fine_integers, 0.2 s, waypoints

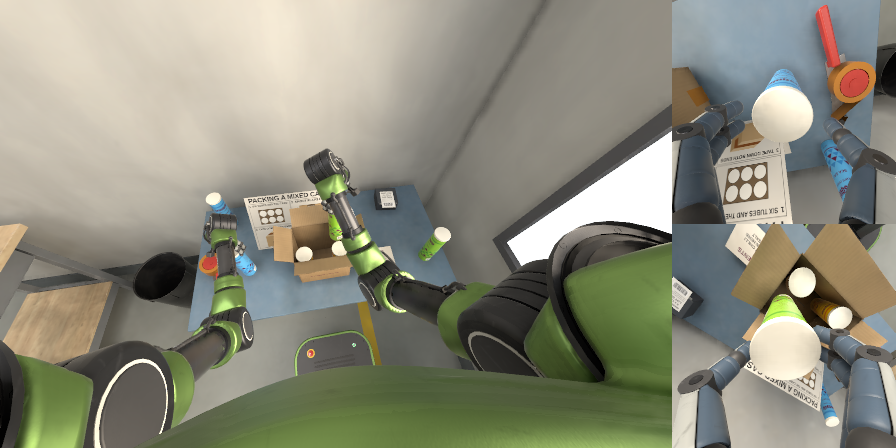R 572 -96 464, -2 1 -100, -70 71 2, 59, tips 0 -38 145, 12 38 146, -12 38 147. L 564 358 253, 0 0 -100, 36 93 0, 88, tips 0 53 145, 12 -52 147, -12 -52 147. Base. Camera 102 -11 1113, 51 -9 -86, -17 -99 0
57195,-9620,46431,11813,-28947,-295,5886,0,-3816,14486,1151,3778,14647,-1152,3782,14657,56374,35797,25347,5715,30878,-40,8789,0,5321,14535,1152,-5198,14696,-1151,-5158,14690,0,0,0

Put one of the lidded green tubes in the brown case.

57049,-9388,40068,11464,-29174,117,4372,0,-2506,14288,1151,2479,14448,-1151,2434,14458,56353,35771,23678,5715,30853,-33,8809,0,5348,14565,1152,-5245,14692,-1152,-5225,14685,8,7,1
